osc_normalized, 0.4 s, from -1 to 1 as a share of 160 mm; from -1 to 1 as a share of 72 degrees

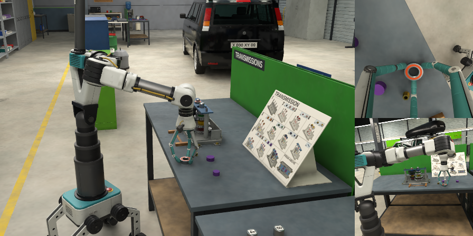R 85 -718 12, 0 0 -100, 0 100 0, 42, tips 0 -28 199, 24 14 199, -24 14 199. Base. Camera -876 -1723 665, 64 70 -32, 74 -67 0

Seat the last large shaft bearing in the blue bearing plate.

[0.027, 0.018, 0.112, 0.000, 0.000, 0.000, 0.72, 0.000, 0.058, -0.016, -0.064, -0.036, -0.026, 0.065, -0.035, -0.024, 0.000, 0.000, 0.000]
